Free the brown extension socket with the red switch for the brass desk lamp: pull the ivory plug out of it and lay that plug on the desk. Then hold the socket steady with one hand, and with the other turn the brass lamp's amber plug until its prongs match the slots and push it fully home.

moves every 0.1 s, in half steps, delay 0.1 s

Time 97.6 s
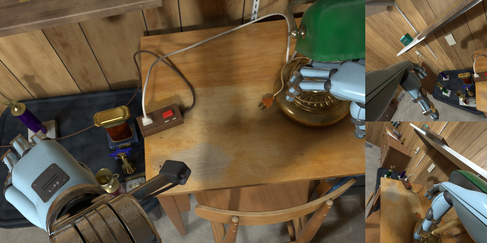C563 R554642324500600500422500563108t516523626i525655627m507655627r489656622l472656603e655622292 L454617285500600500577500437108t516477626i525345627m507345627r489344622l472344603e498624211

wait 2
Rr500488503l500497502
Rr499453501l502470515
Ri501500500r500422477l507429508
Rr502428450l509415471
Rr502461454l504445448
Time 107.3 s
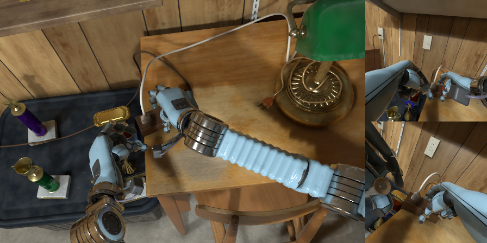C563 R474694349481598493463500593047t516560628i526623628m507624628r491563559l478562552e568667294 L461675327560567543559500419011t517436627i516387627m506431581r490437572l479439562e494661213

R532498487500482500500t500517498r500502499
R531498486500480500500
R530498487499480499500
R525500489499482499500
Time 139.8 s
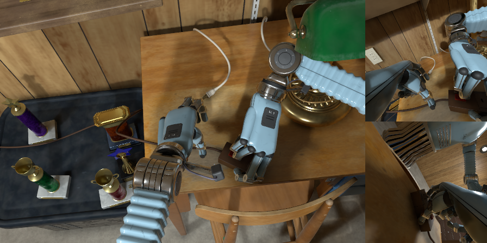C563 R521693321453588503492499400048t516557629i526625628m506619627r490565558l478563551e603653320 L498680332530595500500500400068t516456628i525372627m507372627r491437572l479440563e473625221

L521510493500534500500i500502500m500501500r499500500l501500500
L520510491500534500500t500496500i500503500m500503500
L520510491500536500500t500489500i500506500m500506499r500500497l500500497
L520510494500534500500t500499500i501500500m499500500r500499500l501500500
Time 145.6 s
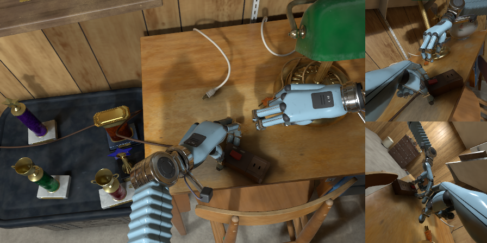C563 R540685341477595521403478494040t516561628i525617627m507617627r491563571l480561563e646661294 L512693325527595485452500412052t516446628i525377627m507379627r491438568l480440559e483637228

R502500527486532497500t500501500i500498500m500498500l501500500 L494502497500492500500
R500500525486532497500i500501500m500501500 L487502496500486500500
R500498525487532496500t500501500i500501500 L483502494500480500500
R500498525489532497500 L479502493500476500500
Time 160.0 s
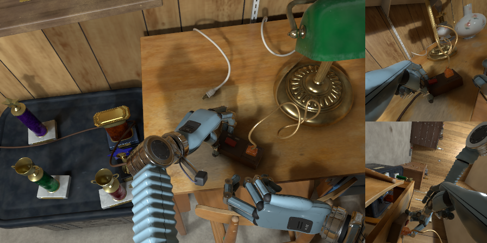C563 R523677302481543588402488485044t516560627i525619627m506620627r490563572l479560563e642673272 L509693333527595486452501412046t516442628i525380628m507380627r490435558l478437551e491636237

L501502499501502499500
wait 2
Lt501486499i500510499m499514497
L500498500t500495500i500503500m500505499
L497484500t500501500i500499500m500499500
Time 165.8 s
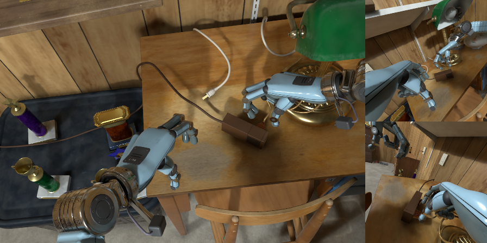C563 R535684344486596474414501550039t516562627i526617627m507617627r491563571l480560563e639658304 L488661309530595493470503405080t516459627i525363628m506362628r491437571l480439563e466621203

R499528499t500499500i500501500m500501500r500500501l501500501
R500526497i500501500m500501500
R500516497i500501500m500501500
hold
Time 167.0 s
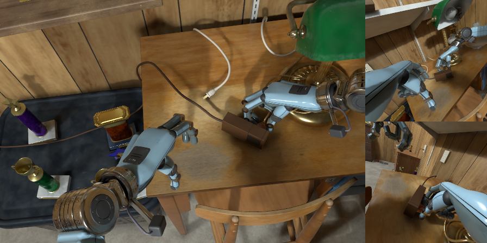C563 R534692344486596474414501550020t516570627i526607627m507607627r491563571l480561562e639660301 L488661309530595493470503405080t516459627i525363628m506362628r491437571l480439563e466621203

Rt500501501i500500499m500495500
Rt500498501i500501500m500495500
Rm500495500
Rm500495500
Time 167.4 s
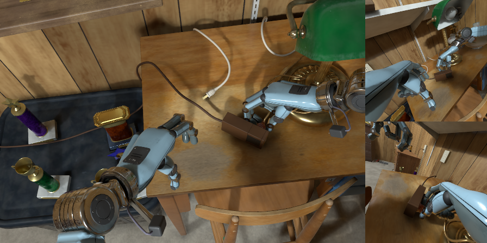C563 R534692344486596475414501550016t516572628i526607627m507601627r491563571l480561562e639660301 L488661309530595493470503405080t516459627i525363628m506362628r491437571l480439563e466621203

Rm500495500
Rt501509497i499493499m500494498r500500498l500500499
Rt501515494i499489498m499492497r500499496l501500496
Rt501513495i499492498m499494497
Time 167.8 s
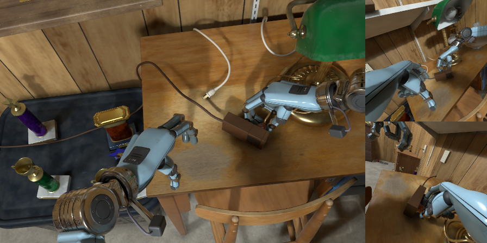C563 R534692344486596475414501550014t516571627i526605627m507596628r491563571l480561562e639660301 L488661309530595493470503405080t516459627i525363628m506362628r491437571l480439563e466621203

R503494497508502494500t501513495i499492498m499493497r500500496l501500496
R503488494517504489500t502515494i498490498m500491497r500500496l501500497
R504486493520506489500t502517494i498489498m500490497r499500496l500500497
R504486493521506487500t502519492i498488497m499489496r499500496l500500497
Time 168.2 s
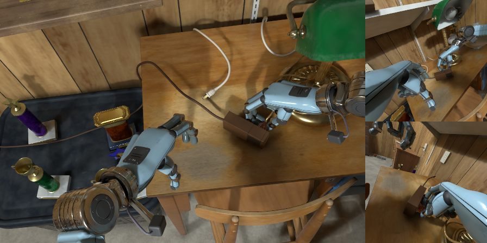C563 R535691343491598483415501552010t516574626i525604627m507595627r491562565l480561557e639660301 L488661309530595493470503405080t516459627i525363628m506362628r491437571l480439563e466621203

R503488491523506486500t502521491i498486496m498488495r499500496l500500497
R503488491523506486500t502522491i498485496m499487495r500500496l500501497
R503490491523508483500r500501497l500501497
R503490491524508481500
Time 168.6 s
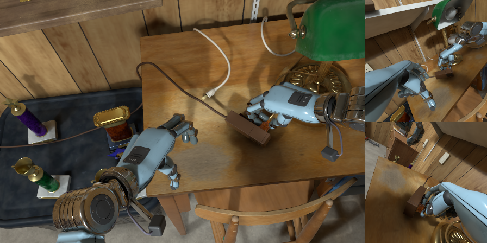C563 R536688343501600500418501557008t515575626i526603627m507595627r491562560l479562553e638661301 L488661309530595493470503405080t516459627i525363628m506362628r491437571l480439563e466621203

R501492490524506481500t503522491i497484496m497486495r499502498
R501492487525508480500
R500494489527508479500
R500496489525508477500
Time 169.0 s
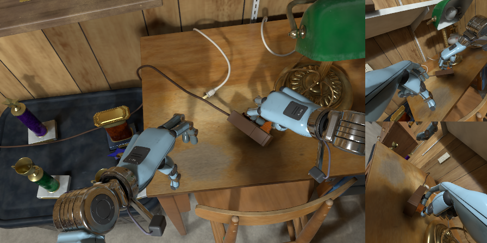C563 R537686341516597519422500563004t516577626i526604628m502590627r490564558l478562551e633664301 L488661309530595493470503405080t516459627i525363628m506362628r491437571l480439563e466621203

R500498489525508477500
R501498490525508477500
R501500490524508476500
R500502489524508473500
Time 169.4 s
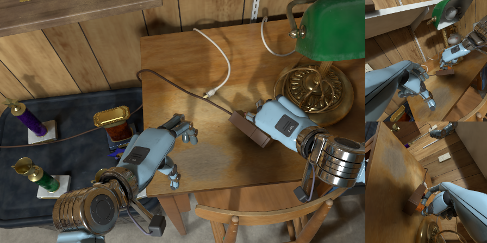C563 R538685340533587536426500568000t515579625i526605628m504586625r490564558l478562551e625666303 L488661309530595493470503405080t516459627i525363628m506362628r491437571l480439563e466621203

R499506490524508473500
R499508490522508474500
R500510492521510473500
R500512492521508473500e457516486
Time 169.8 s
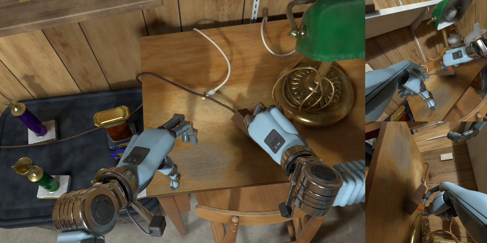C563 R539684338548573547430500572000t515580625i526605628m504586625r490564558l478562551e615668303 L488661309530595493470503405080t516459627i525363628m506362628r491437571l480439563e466621203

R500514492520508474500e464522473
R501516493518508473500e467524468
R501518493518508473500e473522468
R503520494515508476500e477520466
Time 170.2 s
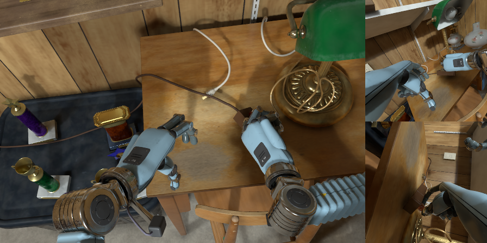C563 R538684337565552555436499577000t515580625i526605628m504586625r490564558l478562551e605672299 L488661309530595493470503405080t516459627i525363628m506362628r491437571l480439563e466621203

R504520496513506476500e483520466
R504522496513506476500e486518466
R504524499511506477500e488516466
R507526499508506480500e493516465
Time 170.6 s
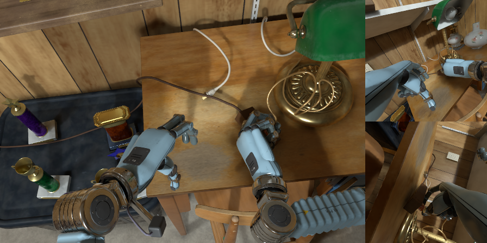C563 R538684335575535557440499580000t514580625i526605627m504586625r490564558l478562551e600676292 L488661309530595494470503405080t516459627i525363628m506362628r491437571l480439563e466621203

R508526500504504487500e501514470
R509528503e508510480 L500500503
Re511506489
L500500503
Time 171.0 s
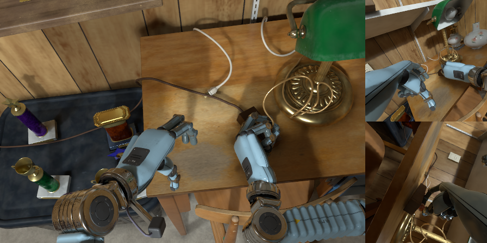C563 R537685335578528557442498581000t514580625i526605627m504587625r490564558l478562551e597679286 L488661308530595494470503405080t516459627i525363628m506362628r491437571l480439563e466621203

hold
R514524506
hold
R511524506
R506522503496500493500e504504490
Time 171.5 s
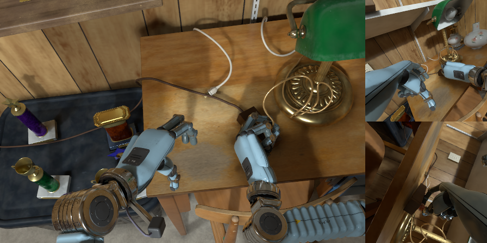C563 R537685335577528557441498581000t514580625i526605627m504587625r490564558l478562551e598679286 L488661308530595494470503405080t516459627i525363628m506362628r491437571l480439563e466621203

R501518499499500490500e497506483
R497516497500502492500e494506480
R493508496501500493500e490504482
R491506494500500494500e490504482 L500500500
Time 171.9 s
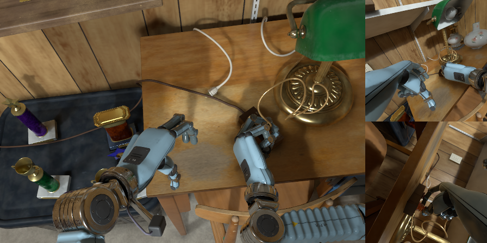C563 R537685334579524556442499582000t514580625i526605628m504586625r490564558l478562551e596680283 L488661309530595493470503405080t516459627i525363628m506362628r491437571l480439563e466621203

R489506494500498494500e490504482 L500500500
R490506496 L499500499
hold
hold
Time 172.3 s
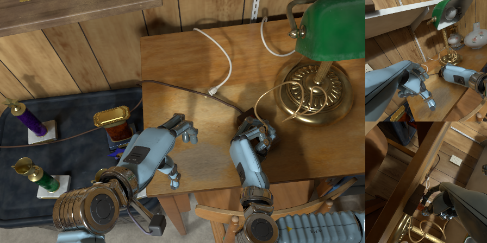C563 R535685333580521557442500581000t515580625i526605628m504585624r490564558l478562551e594681280 L488661309530595493470503405080t516459627i525363628m506362628r491437571l480439563e466621203

hold
hold
R501504501t503516493m502496498r500501499
R503502503t502509497i498489497m502503500r500500502l501500502
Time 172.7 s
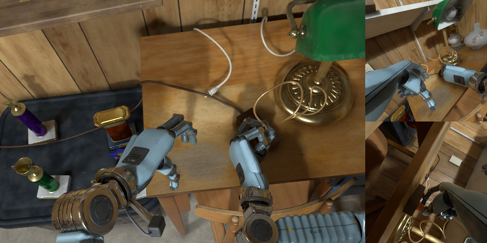C563 R535685333579521557442500581000t515580625i526605628m504585624r490564558l478562551e594681280 L488661309530595494470503405080t516459627i525363628m506362628r491437571l480439563e466621203

R501500501t501495502i499501499m501517503r500499509l502497505
Rt500487502i500510500m502526503r500499508l502499509
R500502500499500499500t500486501i500510499m501523502l501500507
R499502499i500503499m500515500r500500503l501501504
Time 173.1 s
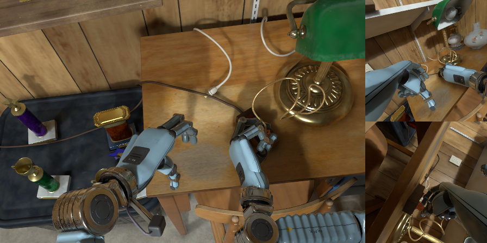C563 R535685333579521557442500581020t517573627i526611628m507606628r490563566l479560559e594681280 L488661309530595493470503405080t516459627i525363628m506362628r491437571l480439563e466621203

R487496493t499491501i500505499m499509499r500500503l501500502
R474490483i500505500m500505500l501500502
R466484475t500498499i500504500r500500503
R466480469t501500498
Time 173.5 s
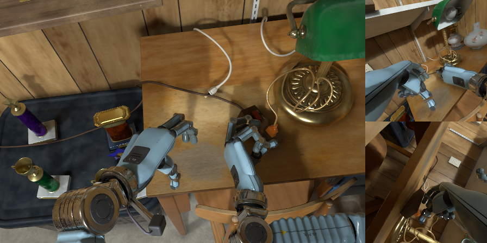C563 R531683330580521557442501581041t516560629i526618627m507618627r491563569l479560562e591680279 L488661309530595493470503405080t516459627i525363628m506362628r491437571l480439563e466621203

R476472470494494506500i500499500r500500502
R490466473490490510500
R504458473487486516500
R513454473485484518500
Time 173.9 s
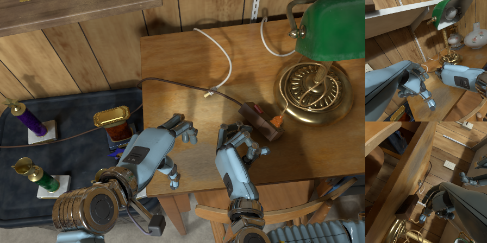C563 R526677324575528560437502578041t516561627i526618627m507618627r491563571l479560563e586680277 L488661309530595493470503405080t516459627i525363628m506362628r491437571l480439563e466621203

R517454474486484517500
R515456479487486516500
R511466483489488511500
R508478489493492507500e504500504
